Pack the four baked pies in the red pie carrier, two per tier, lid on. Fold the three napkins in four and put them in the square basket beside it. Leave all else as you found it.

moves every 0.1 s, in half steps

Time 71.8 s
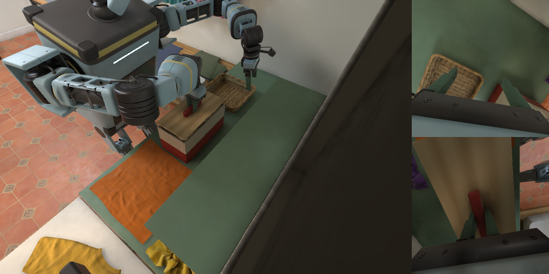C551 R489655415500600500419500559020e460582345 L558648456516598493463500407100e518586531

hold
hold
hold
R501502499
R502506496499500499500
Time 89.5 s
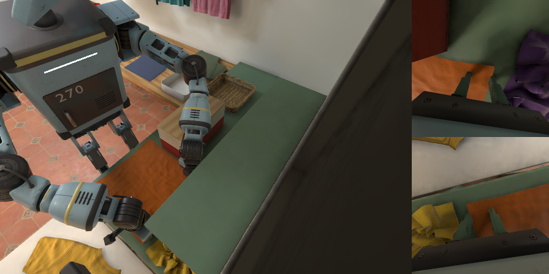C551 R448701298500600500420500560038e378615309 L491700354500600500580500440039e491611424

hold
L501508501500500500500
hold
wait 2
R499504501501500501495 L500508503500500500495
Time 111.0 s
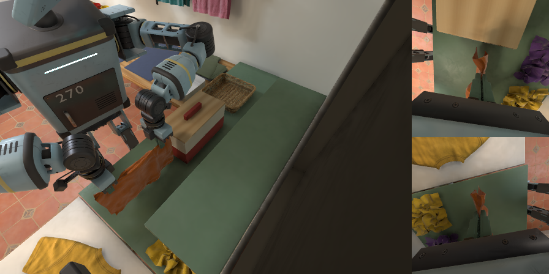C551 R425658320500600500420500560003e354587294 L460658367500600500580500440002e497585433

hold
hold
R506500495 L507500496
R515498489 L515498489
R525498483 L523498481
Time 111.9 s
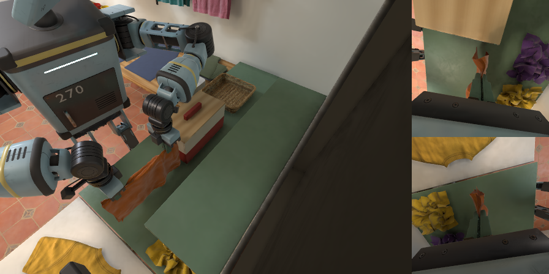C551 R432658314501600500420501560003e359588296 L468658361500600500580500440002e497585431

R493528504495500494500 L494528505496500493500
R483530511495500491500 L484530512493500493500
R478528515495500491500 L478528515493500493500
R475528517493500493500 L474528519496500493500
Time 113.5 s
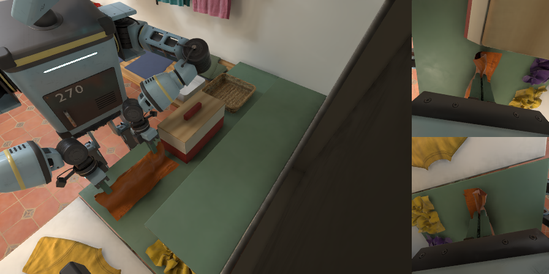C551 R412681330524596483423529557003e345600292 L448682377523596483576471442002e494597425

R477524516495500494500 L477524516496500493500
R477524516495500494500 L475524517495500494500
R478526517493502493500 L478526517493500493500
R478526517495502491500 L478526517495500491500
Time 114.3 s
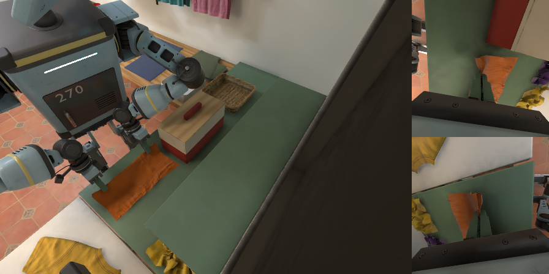C551 R402692337532591476427540555003e342612293 L438692384532591475573460445002e488611418

R484518512499500499500 L484518512500500497500
R485518511499500499500 L485518511
R485518511 L485518511499500499500
R487516509 L490514509e489512491
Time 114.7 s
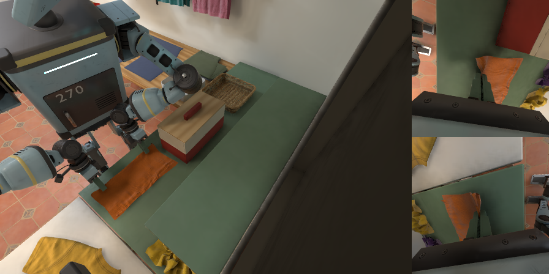C551 R399696339533591475427542555003e341616294 L434696386533591475573458445002e485616416

R491510505499500499500 L493510507e490506492
R496506504 L494506503
R499502501
hold
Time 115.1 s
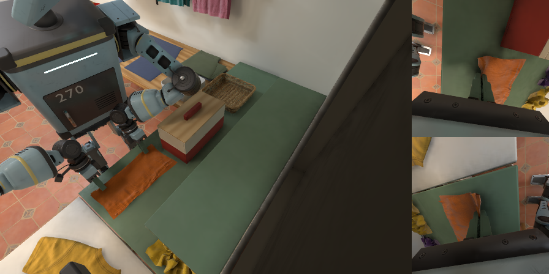C551 R398698340534591474428542554003e341618295 L433698387533591475573458445002e484617415

hold
hold
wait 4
R501498499500500500517 L501500501500500500518
hold
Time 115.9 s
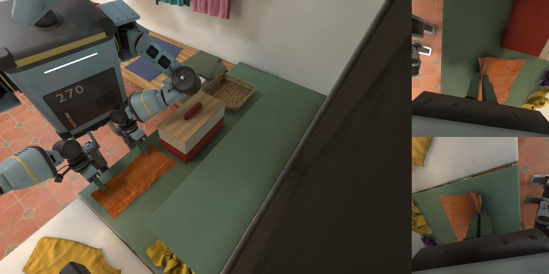C551 R398697340534590474428543554011e341617295 L433698387533591475573458445016e484617415

R500500500 L500500500
hold
hold
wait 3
R499496501 L499494501
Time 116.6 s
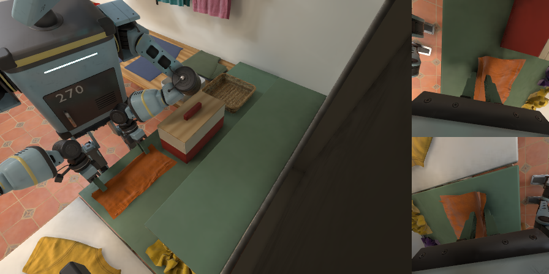C551 R398698340534591474428542554020e341617295 L433698387533591475573458445020e484617415

R497492503 L496488504
R494488503 L491480505
R493486504 L490476507
R493484504 L491472505501502501500
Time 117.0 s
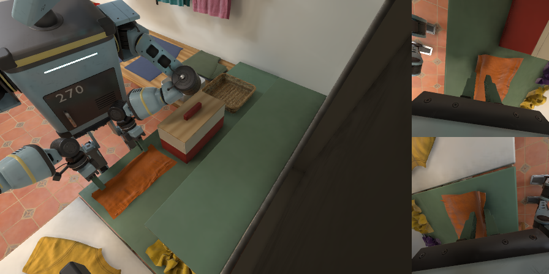C551 R397695341534590474428543554020e340617294 L432694388533591475573458445020e484615414

R494484505 L493472501506506503506
R494484503 L498472491511512509500
R494482503501500501500 L501472486518518516504
R496480498503500506500 L504470480519520518500
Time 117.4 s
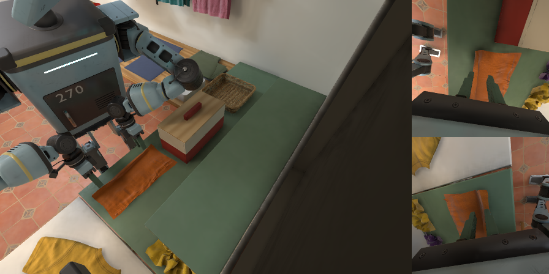C551 R396691342534591475428542555020e339615294 L431688387525595480570468436030e487608416

R497480494507500510500 L505470479518520519505
R498480491511500515500e498460491 L505470479519520521500
R498478489512500516500 L504472480520522519505
R499476487512500516500 L502474479519522518500
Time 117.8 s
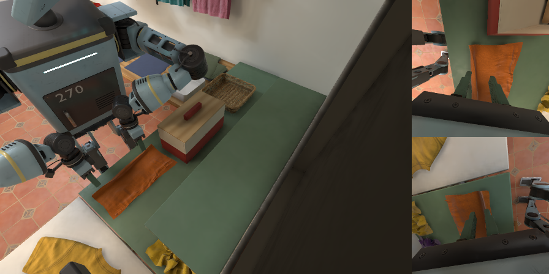C551 R395687340525595481424531557020e338607292 L432681383509599492562488423040e491599420

R499478487513500518500 L501478477518522516504
R501478486513500518500 L502484476511526512500e497478494
R499478484512500516500 L501490477505530506504
R498478486512500516500 L501494477501534501500
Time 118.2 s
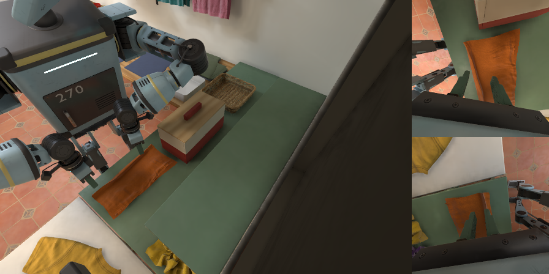C551 R395682337513599491421516560020e337600291 L432677378500600500546500411048e491594419

R498478486512500516500 L500494476500534500504
R499478482512498516500 L500496476500534500500
R500476476509494513505 L500498476499534499503
R499474466505488509500 L498500474499534499500
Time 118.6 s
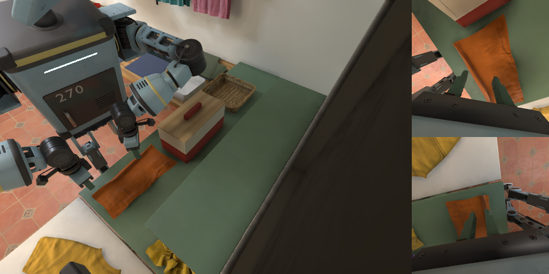C551 R395677333501600499419501559025e335595291 L432677373500600500522500402055e489593416

R499472455501482504505 L498500474500534500504
R499472449500480500500e470474500 L498500474500534500500
R498474448500480500505e467476500 L498500474499534501504
R498474448500480500500e469482501 L498500474499532501500
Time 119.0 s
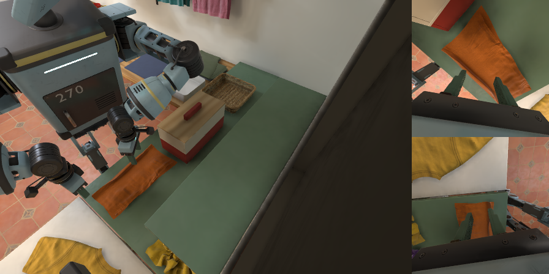C551 R394671322500600500412500547035e328590291 L432677367500600500496500400063e487593413

R500474446500480500504e472486502 L498500474500532500504
R500476446500480500500e474486502 L498500474500534500500
R500476446499480499505 L498500474500534500503
R500474446497480500500 L498500474500534500500
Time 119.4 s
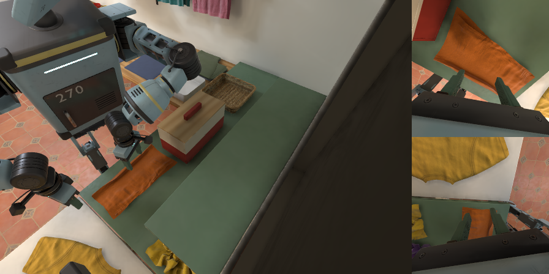C551 R394665310500600500405500533044e322587291 L431677361500600500471500404070e484593410

R498474448499480501504 L498502474500534500504
R498476448500478500500 L498500474499534499500
R498476448500480500503 L498500474499532499500
R498480456500484500500 L500500479500526500500
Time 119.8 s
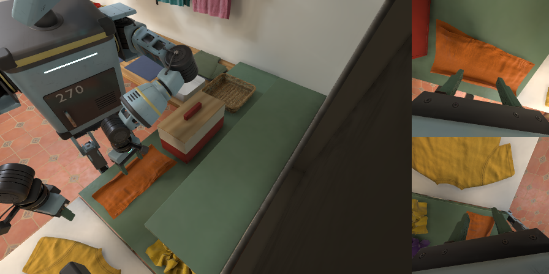C551 R393660300500600500402500519050e319586292 L431677356500600500450500414074e482594406

R500486470500488500500 L499500487500518500500
R501494486 L499500493500510500500
L500500497500504500503
R500500500
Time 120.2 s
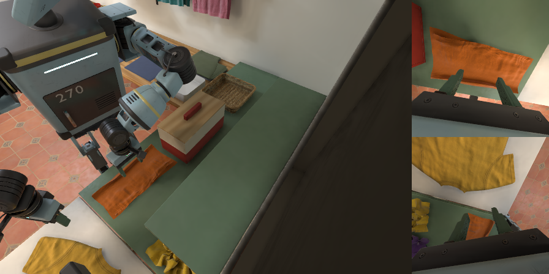C551 R393658294500600500401500512051e318585292 L431677354500600501440501420077e481594405

hold
hold
hold
L499510501
L499524501e497508497
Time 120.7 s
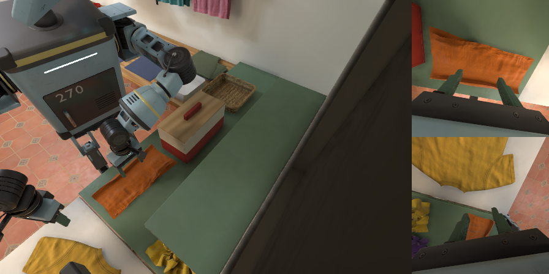C551 R393658295500600500401500512051e318585292 L431678354500600500440500420077e481595405

L496538501e495516494
L496546501499498501503e493526495
L496552501
L496552501
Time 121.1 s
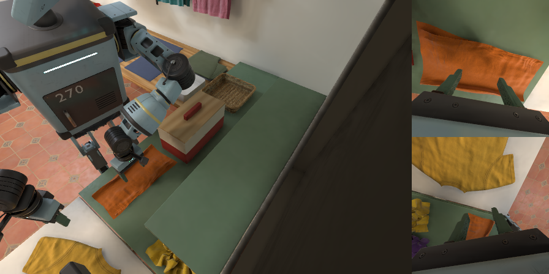C551 R393658295500600500401500512051e318585292 L430689354500600500440500420080e479600404

L496550501
L496544501
L497532500
L499518501
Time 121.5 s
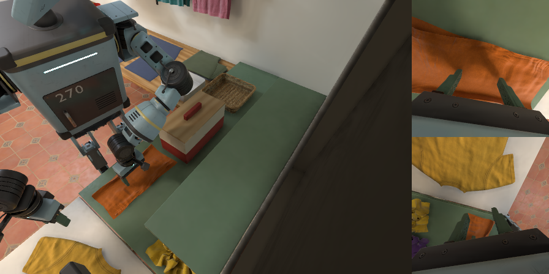C551 R393658295500600500401500512051e318585292 L429697354499600500440500420080e477606403

L501512501
L500512500
L500512500
L500512500
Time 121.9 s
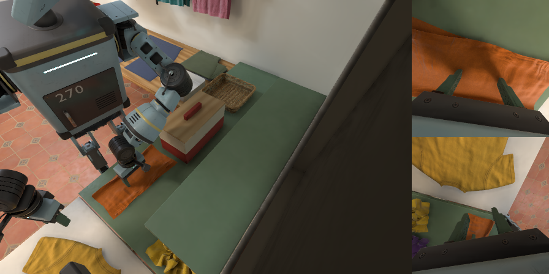C551 R393658295500600500401500512051e318585292 L429700354500600500440500420080e477608403

L500510500
L500506500
L500504500
hold
hold
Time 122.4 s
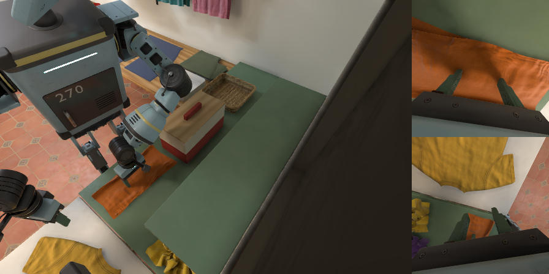C551 R393658295500600500401500513051e318585292 L429700354500600500440500420080e476608403

L500504500499500501494
hold
hold
hold
L499504499500500500497
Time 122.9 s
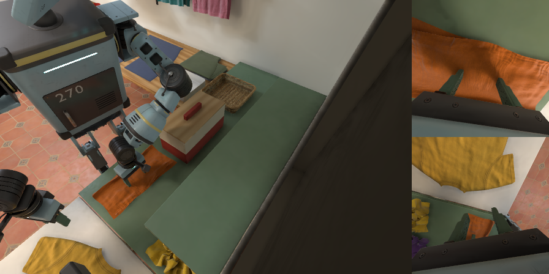C551 R393658295500600500401500512051e318585292 L429700354500600500440500420074e476608403

hold
hold
hold
L500504500499500501496
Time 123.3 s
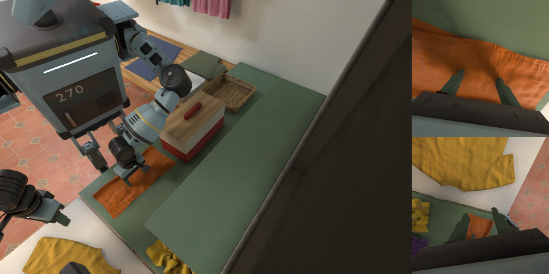C551 R393658295500600500401500512051e318585292 L429700354500600500440500420067e476608403

hold
hold
L501504499499500501496
hold
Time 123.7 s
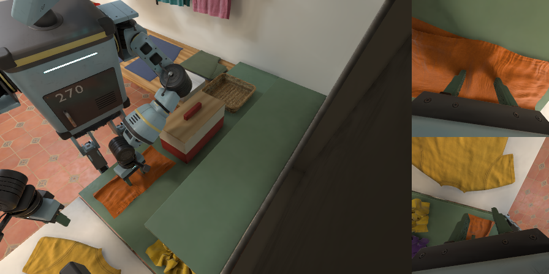C551 R393658295500600500401500512051e318585292 L429700354500600500440500420063e476608403

hold
L500504500500500500496
hold
hold
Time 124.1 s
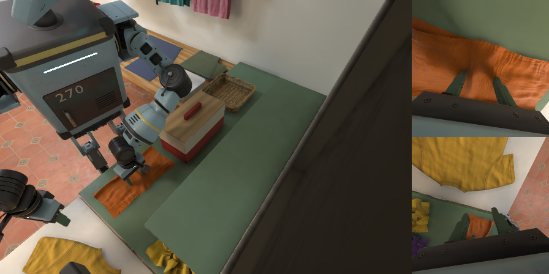C551 R393658295500600500401500512051e318585292 L429700354500600500440500420059e476608403

L500504500499500501497
hold
hold
L500504500501500501495
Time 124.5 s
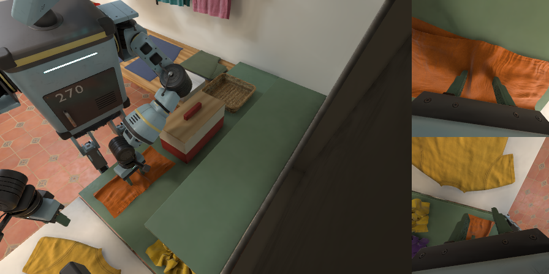C551 R393658295500600500401500512051e318585292 L429700354500600500440500420052e476608403

hold
L499504499499500501500
L500504500499500501497
hold
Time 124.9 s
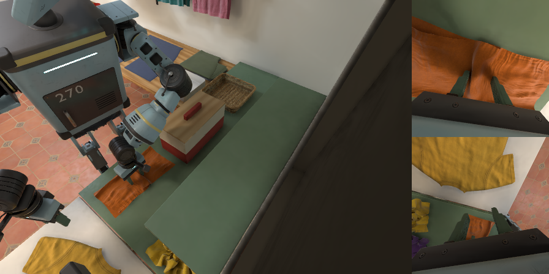C551 R393658295500600500401500512051e318585292 L429700354500600500440500420049e476608403

L501504499500500500495
hold
hold
L500504500499500501497
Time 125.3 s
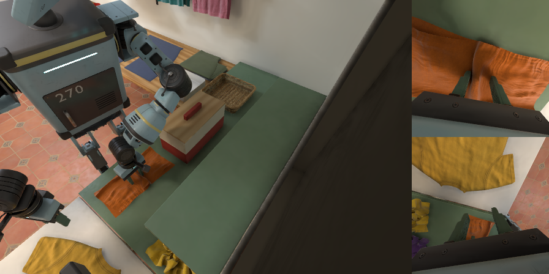C551 R393658295500600500401500512051e318585292 L429700354500600500440500420041e476608403

hold
hold
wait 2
L500504500500500500494
hold
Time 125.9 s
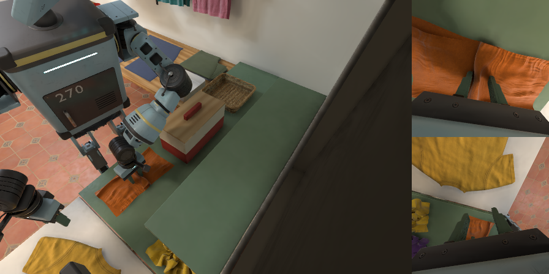C551 R393658295500600500401500512051e318585292 L429700354500600500440500420035e476608403

hold
hold
L500504500499498501496
hold
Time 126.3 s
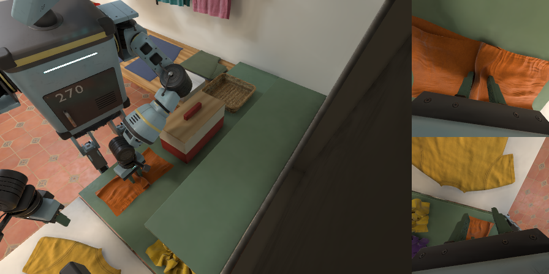C551 R393658295500600500401500512051e318585292 L429700354500600500440500420031e476608403

hold
hold
L500504500500500500496
hold
hold
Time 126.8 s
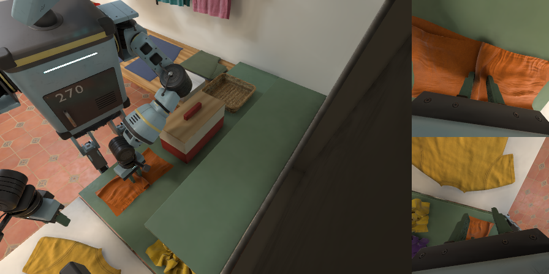C551 R393658295500600500401500512051e318585292 L429700354500600500440500420028e476608403

hold
L500504500500500503495
hold
L499504499500500500500
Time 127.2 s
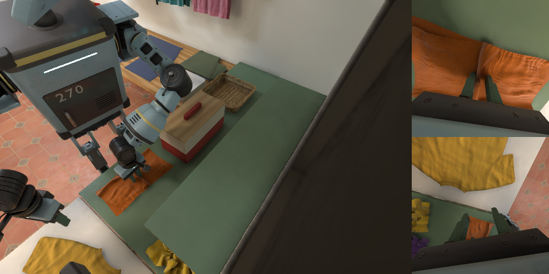C551 R393658295500600500401500512051e318585292 L429700354499600500440500420023e476608403

hold
L500504500500500500497
hold
hold
hold
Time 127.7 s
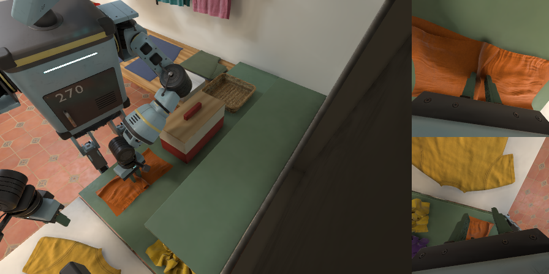C551 R393658295500600500401500512051e318585292 L429700354500600500440500420020e476608403

L500504500499500501494
hold
hold
hold
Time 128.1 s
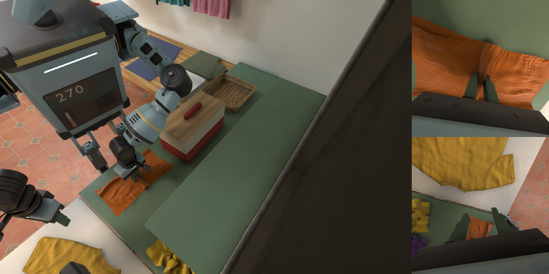C551 R393658295500600500401500512051e318585292 L429700354500600499440499420014e476608403

L500504500500500500497
hold
hold
hold
L499504499500500500494
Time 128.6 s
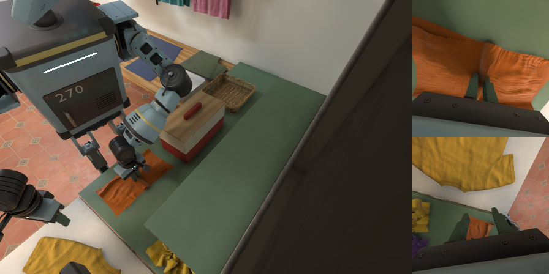C551 R393658295500600500401500512051e318585292 L429700354500600500440500420005e476608403

L499504499500500500494
hold
L500504500
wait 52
L500500500
L500494500
L501486499
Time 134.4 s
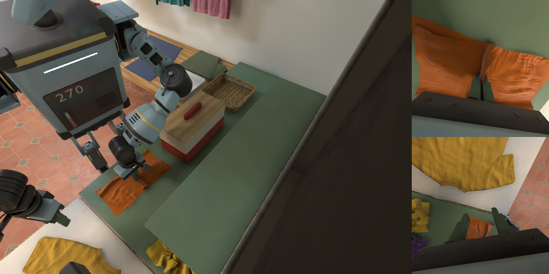C551 R393658294500600500401500512051e318585292 L429699354500600500440500420003e476608403

L500480500
L499478501
L500478500
L501472499
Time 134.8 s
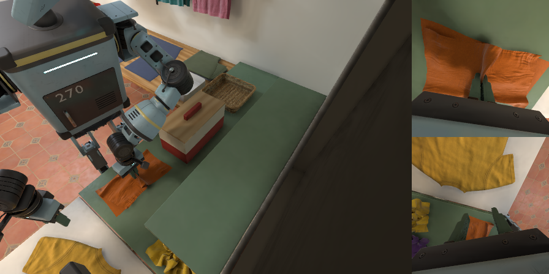C551 R393658295500600500401500512051e318585292 L429694354500600500440500420003e477605404

L500468500
L500466500
L500466500
L500466500
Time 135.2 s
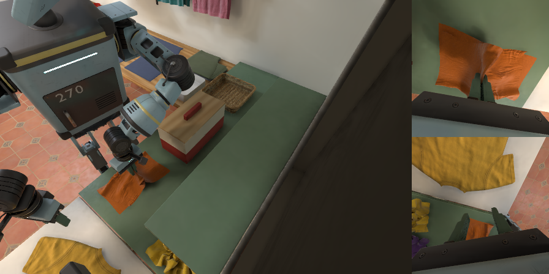C551 R393658295500600500401500513051e318585292 L429687354500600499440500420003e479601404

L500466500
L501472501
L499482501
L500492500
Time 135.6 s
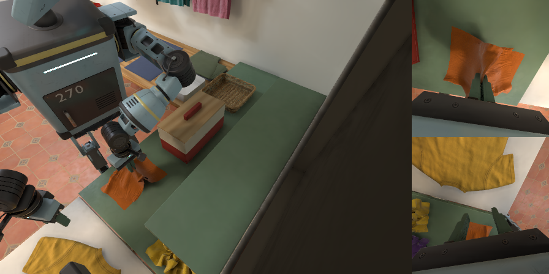C551 R393658295500600500401500512051e318585292 L429682354500600499440500420003e480597405

L500498500
L500500500
hold
hold
L500492500
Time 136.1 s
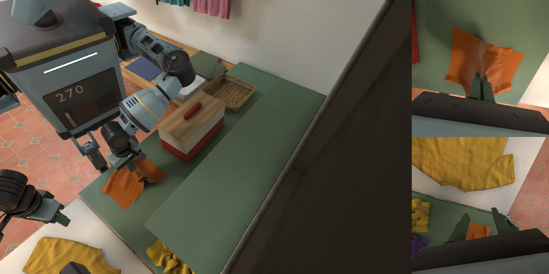C551 R393658295500600500401500512051e318585292 L429681354500600500440500420003e480597405

L500482500e500482500
L500470500
L500464500
L500462500
